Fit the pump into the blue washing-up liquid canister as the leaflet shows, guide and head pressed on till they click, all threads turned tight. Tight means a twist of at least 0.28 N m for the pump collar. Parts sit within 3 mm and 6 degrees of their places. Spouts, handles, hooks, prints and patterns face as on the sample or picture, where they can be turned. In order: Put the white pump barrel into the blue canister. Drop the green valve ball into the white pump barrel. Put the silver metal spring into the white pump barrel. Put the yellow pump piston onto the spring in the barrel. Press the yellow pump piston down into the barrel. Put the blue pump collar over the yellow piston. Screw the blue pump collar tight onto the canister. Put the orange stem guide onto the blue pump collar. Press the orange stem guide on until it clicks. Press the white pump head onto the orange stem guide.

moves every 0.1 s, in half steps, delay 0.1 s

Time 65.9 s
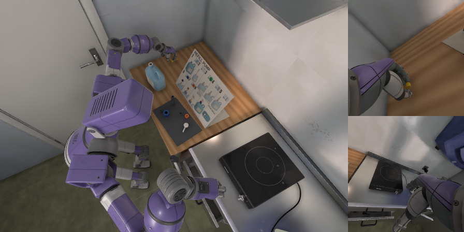C562 R514680268500600500600500500096t515488623i521606624m504606625r487607622e463686224 L479759507499600500418499443021t515471625i524436625m507435625r490460566e402682456

L508500503500460502500
L506498503502460502500i500499501
L506498503502462502500
L508498503500460502500
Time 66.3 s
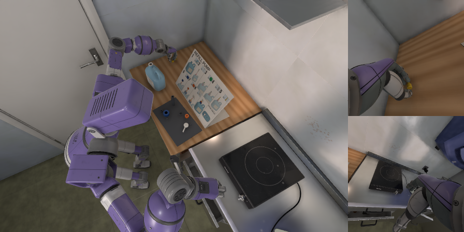C562 R514680268500600500600500500096t515488623i521606624m504606625r487607622e463686224 L481759507497600500436499423020t515471625i524436626m507436626r490460566e404682457

L508498503500460502500
L508498503502460502500
L506500503502462502500
L506500503500462502500
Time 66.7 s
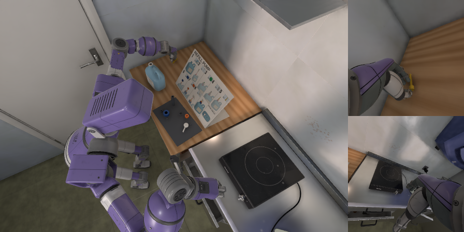C562 R514680268500600500600500500096t515488623i521606624m504606625r487607622e463686224 L482759508496600500457498410020t515471625i524436626m507436625r490460566e408684457

L506500503500460502500
L508498503500460502500
L508498503502462502500
L508498503500462502500
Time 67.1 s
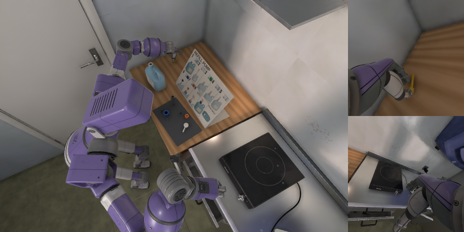C562 R514680268500600500600500500096t515488623i521606624m504606625r487607622e463686224 L484758509495600499487498401020t515471625i524436626m507436625r490460566e415686457

L506500503500462504500
L506500503500462504500
L506500503502462502500
L506498503502462502500
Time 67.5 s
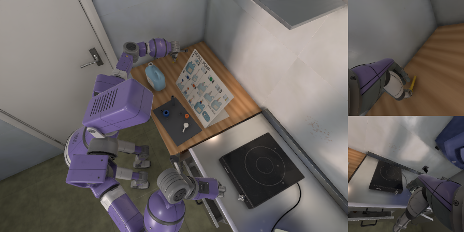C562 R514680268500600500600500500096t515488623i521606624m504606625r487607622e463686224 L485758510494600498515499401020t515471625i524436626m507436625r490460566e423690456

L506500503500464502500
L506500501500468502500e551508489
L504500502500474502500
L504498502500482502500
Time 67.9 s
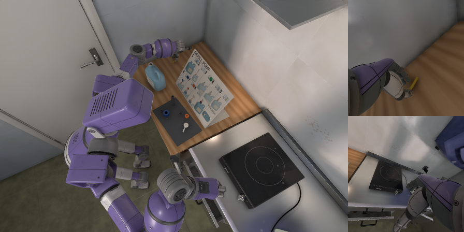C562 R514680268500600500600500500096t515488623i521606624m504606625r487607622e463686224 L486758510493600497538499408020t515471625i524436626m507436625r490460566e432693453

hold
hold
L500500500502500500500
hold
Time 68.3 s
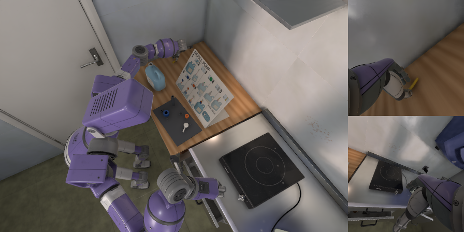C562 R514680268500600500600500500096t515488623i521606624m504606625r487607622e463686224 L486758510493600496544500410020t515471625i524436626m507436625r490460566e436694452

hold
hold
L500502502500496500500
L501504506500492498500
L501508510502486496500
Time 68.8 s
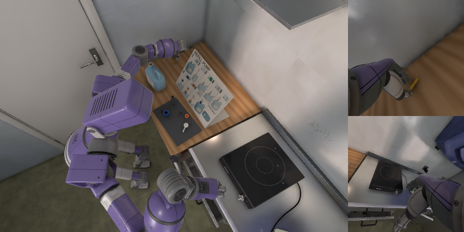C562 R514680268500600500600500500096t515488623i521606624m504606625r487607622e463686224 L486758510493600497545500410020t515471625i524436626m507436625r490460566e437694452

L499512514505480493500
L502516516505476491500
L502518518505476491500
L501520512504482496500
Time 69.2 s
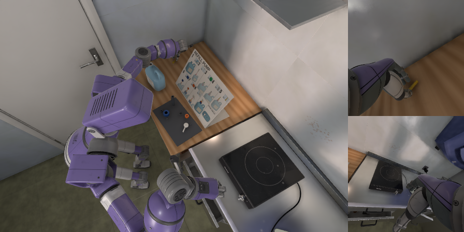C562 R514680268500600500600500500096t515488623i521606624m504606625r487607622e463686224 L487760513498600498556500417020t515471625i524436626m507436625r490460566e441696450

L501520506
L500518502502498500500
L500514500
L500510500
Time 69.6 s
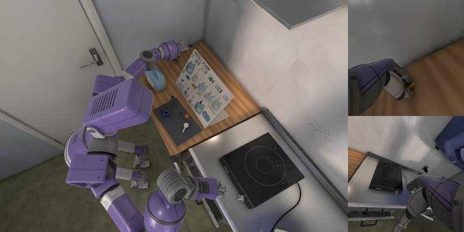C562 R514680268500600500600500500096t515488623i521606624m504606625r487607622e463686224 L487764515500600500562500422020t515471625i524436626m507436625r490460566e446699447

L500506500
L500504500
hold
Li500500499
hold
Lt501497500i500504500m500503500
Lt500495500m500506500
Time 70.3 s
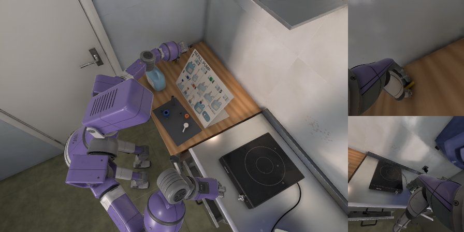C562 R514680268500600500600500500096t515488623i521606624m504606625r487607622e463686224 L487765515500600500562500422020t515471624i524436625m507436625r490460566e447699447

L500506500t500495500i500505500
Lt500494500i500506500m500506500
Lt501493500i500506500m500506500
Lt501493500i500506500m500506500
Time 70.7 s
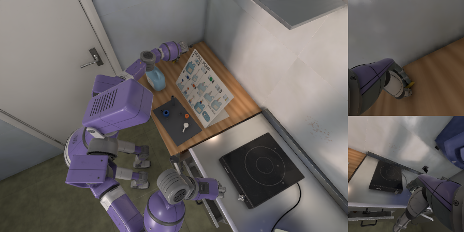C562 R514680268500600500600500500096t515488623i521606624m504606625r487607622e463686224 L487765515500600500562500422013t514469625i524441625m507441626r490460566e447699447

Lt501491499i500506500m500505500
Lt501493498i500502499m500501499
Lt501488496i499503498m499502498r500500498
Lt501485495i498505497m499504497r500500497
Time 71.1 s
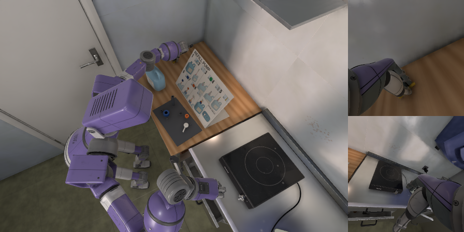C562 R514680268500600500600500500096t515488623i521606624m504606625r487607622e463686224 L487765515501600500562500422005t515467626i524446627m507447626r490460566e447699447

Lr500500497
Lt502487496i499506498m500506497r500500497
Lr500500497
Lr500500497
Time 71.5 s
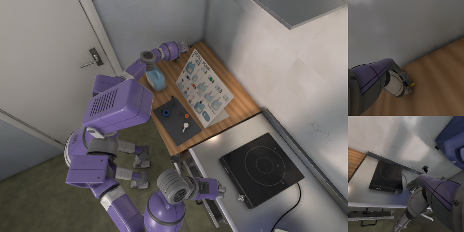C562 R514680268500600500600500500096t515488623i521606624m504606625r487607622e463686224 L487765515500600500562500422004t514465625i524446626m506447625r490460562e447699447

hold
L498506502r500499497
L498504502
L498500502
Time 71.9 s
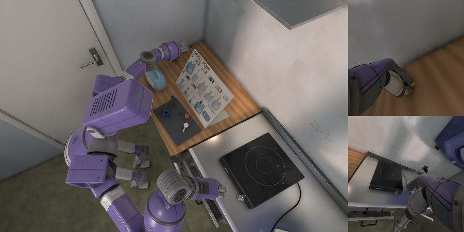C562 R514680268500600500600500500096t515488623i521606624m504606625r487607622e463686224 L487765515500600500562500422004t514465625i524446626m507447625r490459559e447699447

L498496502r500499498
L498492502
L500488500
L500486498
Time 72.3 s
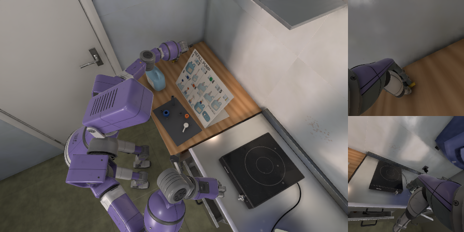C562 R514680268500600500600500500096t515488623i521606624m504606625r487607622e463686224 L487765515500600500562500422003t514465625i524446626m507447625r490458556e446699447

hold
hold
hold
L498492500500500498500
L494480497503502494500
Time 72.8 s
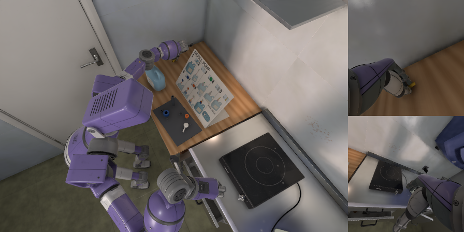C562 R514680268500600500600500500096t515488623i521606624m504606625r487607622e463686224 L487763515500600500562500422003t514465625i524446626m507447625r490458556e445698448

L487460493507504487500
L479444488510506483500
L474430485512506479500
L470420481513508474500
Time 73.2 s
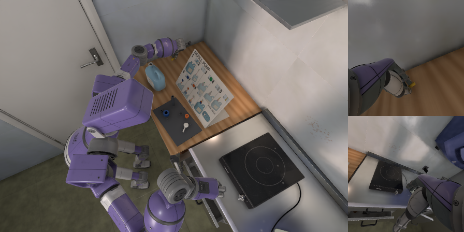C562 R514680268500600500600500500096t515488623i521606624m504606625r487607622e463686224 L485756514507600505560499420003t514465625i524446626m507447625r490458556e432693453

L463418476513508473500
L459418472515508472500
L455424470515510472500e385462494
L451428469515510472500e388472485
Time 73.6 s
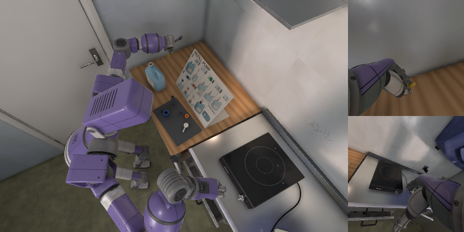C562 R514680268500600500600500500096t515488623i521606624m504606625r487607622e463686224 L478739509526595515556498417003t514465625i524446626m507447625r490458556e409683457

L444432466515510470500
L442434464515510470500
L448440465513508474500
L455448470512508477500
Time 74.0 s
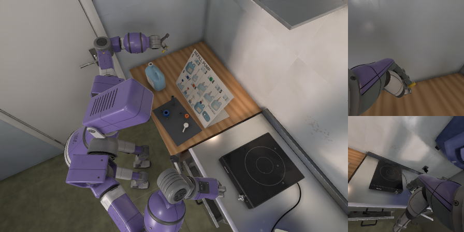C562 R514680268500600500600500500096t515488623i521606624m504606625r487607622e463686224 L468724503546586523549497413003t514465625i524446626m507447625r490458556e386677452

L470464479508506483500
L479478488507504489500
L491490495
Li498507498m499505498r500499500
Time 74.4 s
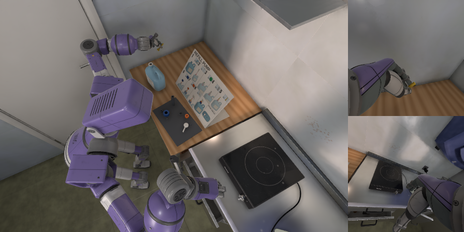C562 R514680268500600500600500500096t515488623i521606624m504606625r487607622e463686224 L462716498557577527545497411003t514465625i524446626m507447625r490458556e372675446

hold
L500500500
L502500500
L506500499t501489497i499503498 B499500501
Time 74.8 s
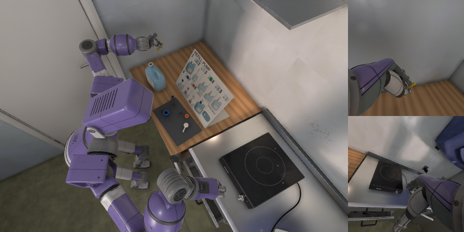C562 R514680268500600500600500500096t515488623i521606624m504606625r487607622e463686224 L461715498558577527545497411000t515462624i523448625m506448625r490457556e371675446

L512500499500502500500t501493498m500503499 B498499503
L518500498 B497498505
L526500497500504500500 B496498508
L534500495500504500500i499503499 B495497510
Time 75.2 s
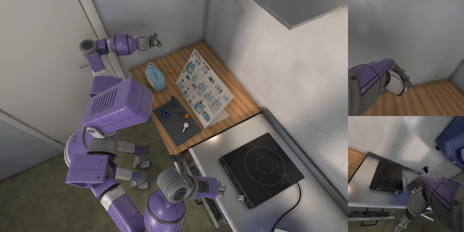C562 R514680269500600500600500501096t515488623i521606624m504606625r487607622e463686224 L462715498558577527545497411000t515457623i523448624m506449625r490457556e372675446

L542500496500504500500 B494497512
L548500495500506500500t500497499i500502500m500501499r500499499 B493496513
L554500492500506500500t500499500i500501500r500500501e538512520 B492495515
L559500492500508500500m500501500r500501503e544514522 B491495517
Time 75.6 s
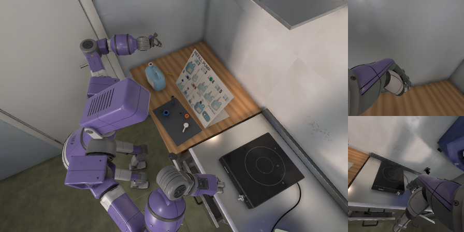C562 R513680271500600500600500504096t515488623i521606624m504606625r487607622e464686225 L462715498558577526545497411000t515457623i523448625m506449625r490457556e372676448

L565498491500508500500r500502504e553512523 B491494519
L569500491500508500500e555512523 B490494520
L575500490500508500500 B489494522
L577498488502508498500r500500501 B488494523
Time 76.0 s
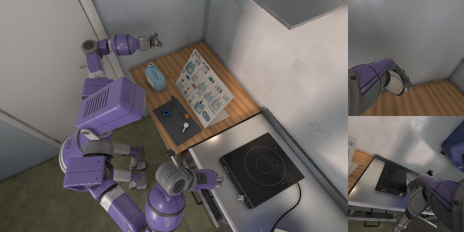C562 R512680276500600500600500509096t515488623i521606624m504606625r487607622e466686227 L463715498558578526544497410000t515458624i523448625m506449625r490458559e372679449

L579500490500510498500 B488493524
L583502487500510500500 B488492524
L585500487500510500500 B488492525
L587500487502510500500 B487492525
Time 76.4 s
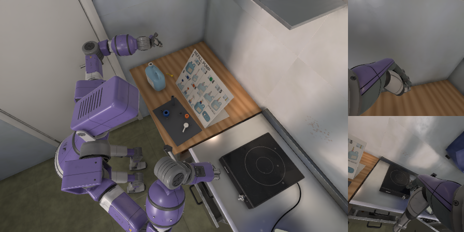C562 R511680281500600500599500516096t515488623i521606624m504606625r487607622e468686229 L463715498558577526544497410000t515458624i523448625m506449625r490458560e372681449

L585500489502510500500 B487493525
L587500489500510500500 B487493525
L585498489500510500500 B487493525
L585500487500510500500 B487492525
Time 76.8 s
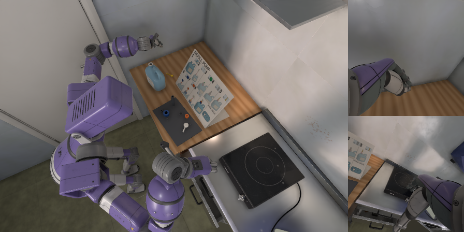C562 R509680286500600500598500522096t515488623i521606624m504606625r487607622e469686232 L463715498558577526545497410000t515458624i523448625m506449625r490458560e373685448

L581500488500510498500 B488493524
L581500488500510498500 B488493523
L575500490502510500500 B489493522
L569500491502508500500e556500498 B490494520
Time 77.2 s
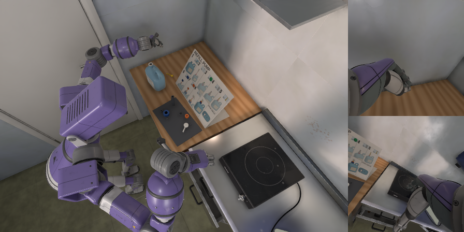C562 R507680291500600500596500529096t515488623i521606624m504606625r487607622e471686234 L464715498558577526544497410000t515458624i523448625m506449625r490458560e375688445

L565498491500508500500e554502496 B490494520
L561498492500506500500e550502495 B491495518
L552502493500506500500 B492495516
L550500495502506498500 B493496514
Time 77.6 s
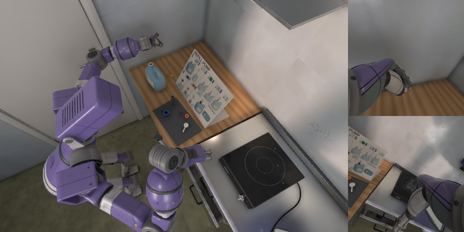C562 R505680295500600500594500534096t515488623i521606624m504606625r487607622e472686237 L464715498558577526544497410000t515458624i523448625m506449625r490458560e376689441

L542502496500504500500 B493497512
L534500497500504500500 B494497510
L526500497 B496497508
L520498498 B497498506
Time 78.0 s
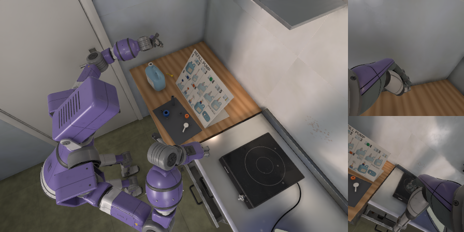C562 R503680298500600500593500538096t515488623i521606624m504606625r487607622e473686238 L464715498558577526544497410000t515458624i523448625m506449625r490458560e377690438

L514500497500502500500 B498499503
hold
hold
hold
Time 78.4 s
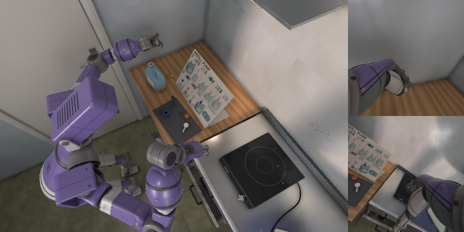C562 R502680299500600500592500539096t515488623i521606624m504606625r487607622e473686238 L464715497558577526544497410000t515458624i523448625m506449625r490458560e377690437

hold
L500500500t501500500i500498501m500502499
Lt499512503i502484504m499508490r500500501
Lt499529504i499470504m498513473r500501502
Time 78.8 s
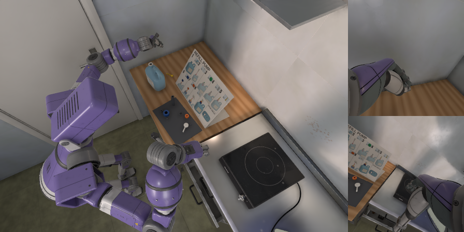C562 R502680299500600500592500539096t515488623i521606624m504606625r487607622e473686238 L464715497558577526544497410000t515459624i523448625m506449625r490458560e377690437

Lt498542501i494457499m499508459r500501504
Lt501533498i493466496m501499464r500501505
Lt501526495i495478495m501494478
Li496490496m501496492
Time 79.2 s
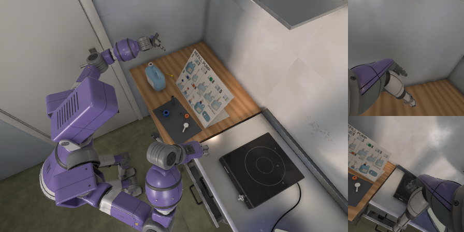C562 R502680299500600500592500539096t515488623i521606624m504606625r487607622e473686238 L464715497558577526544497410050t514498627i519404627m505460583r490460564e377690437

hold
hold
hold
Lt500501500
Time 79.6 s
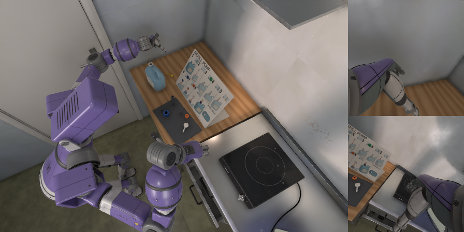C562 R502680299500600500592500539096t515488623i521606624m504606625r487607622e473686238 L464715497558577526544497410069t515512623i515398625m506456575r490460566e377690437

hold
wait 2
L498500500
L492500503 B501500498
L486500503500498500500 B501500496
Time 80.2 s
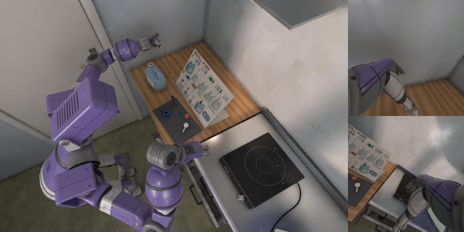C562 R502680299500600500592500539096t515488623i521606624m504606625r487607622e473686238 L464715498558577526544497410070t515512623i515398625m506456575r490460566e377690437

L481500506 B502501494
L475500507500496500500 B503501492
L467500509500496500500 B504501490
L461502510500494500500 B505501488
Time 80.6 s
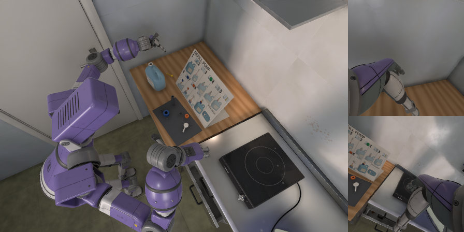C562 R503680297500600500593500538096t515488623i521606624m504606625r487607622e472686237 L464715498558577526544497410070t515512623i515398625m506456575r490460566e376690438

L455500511500494500500 B505502486
L449500511500494500500 B506502484
L445500514500494500500 B506502483
L441500516500492500500 B507502482
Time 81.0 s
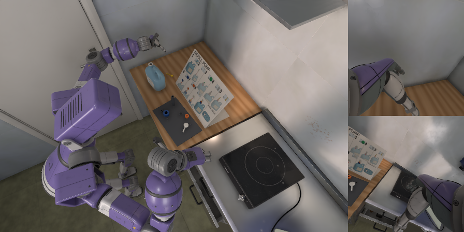C562 R504680293500600500594500534096t515488623i521606624m504606625r487607622e471686234 L464715498558577526544497410070t515512623i515398625m506456575r490460566e376690440

L435500517500492500500 B508502480
L429500517498492500500 B508502479
L427502518498492500500 B508502478
L423500518500490500500 B509502477
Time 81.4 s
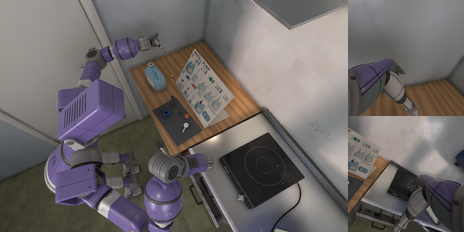C562 R506680287500600500596500528096t515488623i521606624m504606625r487607622e470686231 L464715498558577526544497410070t515512623i515398625m506456575r490460566e375688442

L421498518500490500500 B509503475
L422500520500490502500 B509503475
L420500520500490500500 B510503475
L418502521500490500500 B510502475
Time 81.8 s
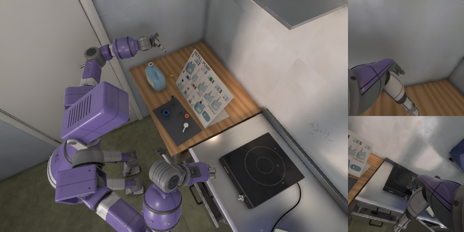C562 R507680280500600500598500521096t515488623i521606624m504606625r487607622e467686226 L464715498558577526544497410070t515512623i515398625m506456575r490460566e374686443

L417500519500490500500 B510502474
L417500519498490502500e438486488 B509503474
L415500519500490500500 B509503475
L418502521500490500500 B509503475
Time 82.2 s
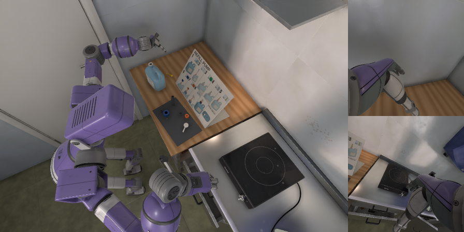C562 R508680272500600500599500514096t515488623i521606624m504606625r487607622e464686221 L464715498558577526544497410070t515512623i515398625m506456575r490460566e374682443

L420500520500490500500 B510502475
L423498518498490500500 B510502476
L427500518498490502500 B509502477
L429500517500490502500e452490483 B508503478
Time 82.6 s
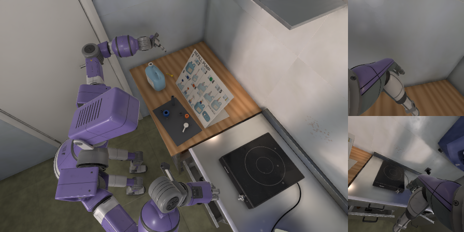C562 R508680264500600500600500507096t515488623i521606624m504606625r487607622e461686217 L464715498558577526544497410070t515512623i515398625m506456575r490460566e375678442

L431500517500492500500e452496483 B508503479
L437500516500492500500 B507502481
L441500514500492500500 B507502482
L447500511500494500500 B506502483
